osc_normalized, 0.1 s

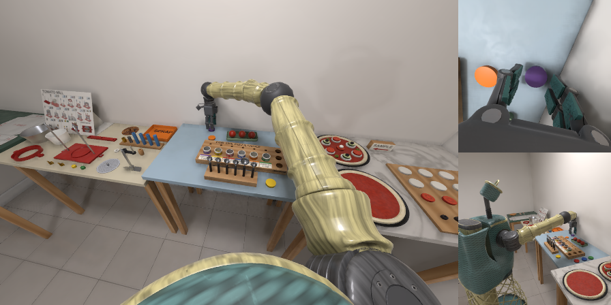R 1007 -295 45, 0 0 -100, 82 -57 0, 55. Base. Head -24 41. Camera 127 -35 590, 69 -31 -66, -41 -91 0

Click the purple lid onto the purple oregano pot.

[0.009, 0.002, -0.033, -0.006, 0.003, 0.000, 0.02, 0.000, 0.000, 0.000, 0.000, 0.000]
